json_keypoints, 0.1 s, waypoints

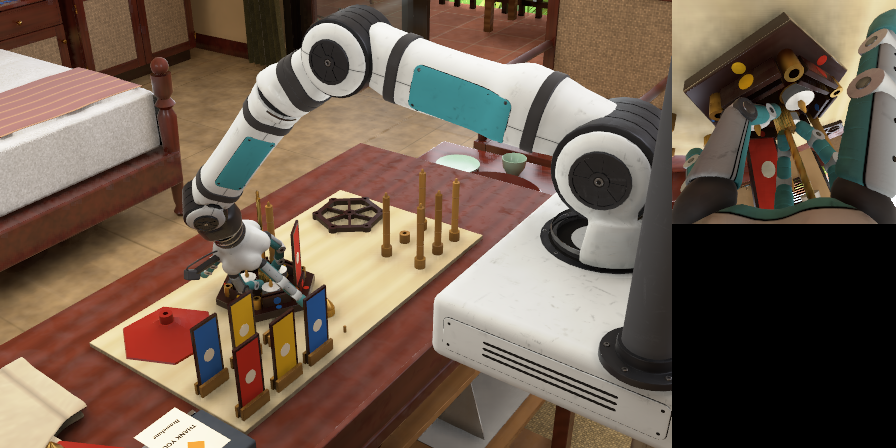R 690 -66 59, 8 -54 -84, 13 -83 55, 28, tips 0 -20 147, 111 -36 131, 13 19 146, -14 19 146, -113 -37 129. Base. Camera -240 844 875, 56 -68 -49, -78 -62 -4
{"arm": {"points": [680.7, -1.7, 159.4, 687.3, -46.5, 45.7, 693.6, -86.4, 72.0], "thumb": [0.0, -20.2, 146.8], "index": [110.6, -35.7, 131.4], "middle": [13.5, 18.6, 146.4], "ring": [-13.6, 18.8, 146.4], "little": [-112.9, -36.8, 128.9]}, "base": [0.0, 0.0, 0.000]}

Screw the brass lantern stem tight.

{"arm": {"points": [680.3, -1.5, 159.7, 687.9, -53.5, 50.6, 692.1, -79.6, 67.9], "thumb": [0.0, -11.6, 143.4], "index": [113.0, -36.4, 128.8], "middle": [9.3, 13.3, 143.7], "ring": [-9.3, 13.5, 143.9], "little": [-110.9, -35.8, 130.9]}, "base": [0.5, 0.9, 0.000]}
